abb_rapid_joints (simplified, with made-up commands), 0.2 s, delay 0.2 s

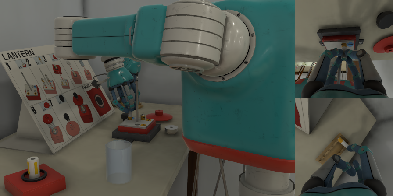R joints 63 29 -29 65 44 -84 104, 672 -223 84, 41 10 -91, 24 -97 1, 6, tips 0 23 85, 20 0 123, 0 43 123, -20 0 123. L joints 90 18 -78 64 -68 89 33, 441 -10 79, -36 -10 -93, 83 -49 -28, 11, tips 0 12 123, 12 0 123, 0 -12 123, -12 0 123. Torso joints 390. Base. Camera -231 739 357, 61 -76 -24, -78 -63 0
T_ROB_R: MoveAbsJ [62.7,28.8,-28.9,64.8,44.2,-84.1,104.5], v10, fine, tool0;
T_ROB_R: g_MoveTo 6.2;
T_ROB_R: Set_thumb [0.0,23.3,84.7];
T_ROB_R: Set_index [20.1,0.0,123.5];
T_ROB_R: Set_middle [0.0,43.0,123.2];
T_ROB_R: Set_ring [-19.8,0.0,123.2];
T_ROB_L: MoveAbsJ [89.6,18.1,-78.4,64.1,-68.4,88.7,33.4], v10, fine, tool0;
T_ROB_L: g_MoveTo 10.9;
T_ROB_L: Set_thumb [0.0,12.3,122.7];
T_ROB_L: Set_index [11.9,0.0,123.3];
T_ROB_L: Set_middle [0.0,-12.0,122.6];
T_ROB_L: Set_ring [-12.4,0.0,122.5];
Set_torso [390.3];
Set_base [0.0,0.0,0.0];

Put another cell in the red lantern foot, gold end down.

T_ROB_R: MoveAbsJ [62.6,27.5,-29.3,61.5,43.3,-81.6,103.8], v80, fine, tool0;
T_ROB_R: g_MoveTo 6.1;
T_ROB_R: Set_thumb [0.0,23.2,84.2];
T_ROB_R: Set_index [19.8,0.0,123.3];
T_ROB_R: Set_middle [0.0,43.1,122.8];
T_ROB_R: Set_ring [-19.9,0.0,123.1];
T_ROB_L: MoveAbsJ [88.5,17.7,-79.0,63.6,-69.1,87.8,32.7], v80, fine, tool0;
T_ROB_L: g_MoveTo 0.0;
T_ROB_L: Set_thumb [0.0,3.3,117.7];
T_ROB_L: Set_index [-2.1,2.0,116.2];
T_ROB_L: Set_middle [1.0,-2.9,118.5];
T_ROB_L: Set_ring [-3.4,2.0,117.6];
